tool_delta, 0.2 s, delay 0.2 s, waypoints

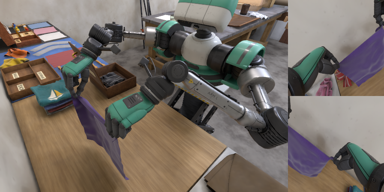R -232 351 444, -14 96 -23, -62 -27 -74, 0, tips 15 47 121, 16 55 124, 7 45 63, -10 43 56, -22 42 51. L -74 350 273, -26 96 -12, 83 29 48, 0, tips 15 -43 123, 17 -53 124, 6 -46 62, -10 -43 56, -22 -42 51. Base. Camera 641, 0 63 78, 100 0 0

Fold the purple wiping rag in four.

R500499500501500500500t507533478i509463475m500500500r500500500l501499501 L499500500500500500500t507460473i509538473m501500498r500500500l500500500 B499499500
